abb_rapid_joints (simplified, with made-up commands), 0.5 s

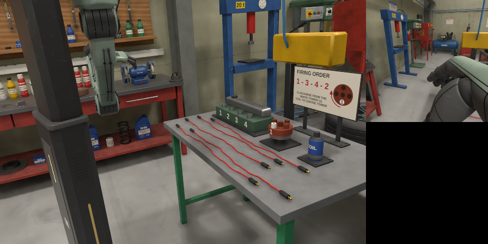R joints -74 27 112 -49 -91 76, 409 562 376, 37 54 -75, 93 -28 25, 115, tips 19 -13 148, 27 125 149, 5 126 150, -16 126 145. Torso joints 704. Base. Camera -329 -980 575, 57 76 -32, 78 -62 -8
MoveAbsJ [-74.3,27.2,111.7,-48.5,-90.9,76.2], v10, fine, tool0;
g_MoveTo 115.2;
Set_thumb [19.4,-12.8,147.5];
Set_index [27.3,125.1,149.1];
Set_middle [5.1,125.7,149.9];
Set_ring [-16.3,126.1,145.5];
Set_torso [704.1];
Set_base [0.0,0.0,0.0];

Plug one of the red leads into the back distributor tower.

MoveAbsJ [-74.5,27.2,111.7,-48.8,-91.0,76.3], v300, fine, tool0;
Set_thumb [19.3,-12.8,147.6];
Set_base [0.0,0.0,-9.4];
